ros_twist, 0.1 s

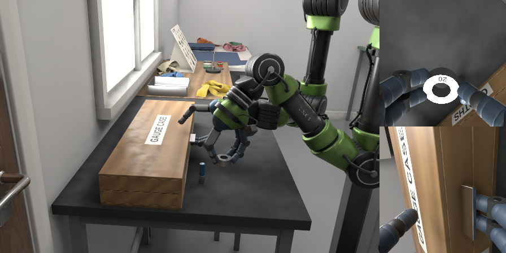R 507 35 83, 85 -1 -53, -53 1 -85, 55, tips 0 -36 145, 12 37 147, -12 37 147. L 411 219 90, 7 -12 -99, 87 49 0, 29, tips 0 24 145, 12 -23 147, -12 -23 147. Base. Camera 471 975 464, 3 -93 -36, -100 -5 3

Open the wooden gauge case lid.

right_twist: {linear: {x: -0.001, y: 0.004, z: 0.035}, angular: {x: -0.03, y: 0.06, z: 0.00}}
right_gripper: {position: 0.054}
right_thumb: {thumb_x: 0.000, thumb_y: 0.000, thumb_z: 0.000}
right_index: {index_x: 0.000, index_y: 0.000, index_z: 0.000}
right_middle: {middle_x: 0.000, middle_y: 0.000, middle_z: 0.000}
left_twist: {linear: {x: 0.000, y: 0.000, z: 0.000}, angular: {x: 0.00, y: 0.00, z: 0.00}}
left_gripper: {position: 0.014}
left_thumb: {thumb_x: 0.000, thumb_y: 0.000, thumb_z: 0.000}
left_index: {index_x: 0.000, index_y: 0.000, index_z: 0.000}
left_middle: {middle_x: 0.000, middle_y: 0.000, middle_z: 0.000}
cmd_vel: {linear: {x: 0.000, y: 0.000}, angular: {z: 0.00}}
